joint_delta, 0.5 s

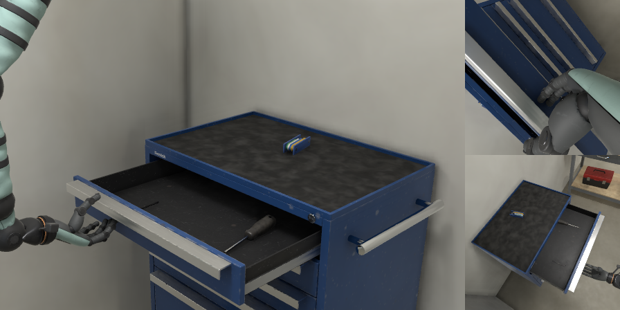R joints 0 -44 55 0 66 169, 21 -8 62, 92 12 38, 40 -15 -91, 63, tips 15 7 124, 24 82 126, 5 87 125, -14 87 121, -37 88 109. Torso joints 511. Base. Camera -679 -1150 691, 66 67 -35, 71 -70 1

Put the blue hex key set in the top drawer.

R503484442503620443511t500496500i501508500m500504500r499504500l500502499 B500500500
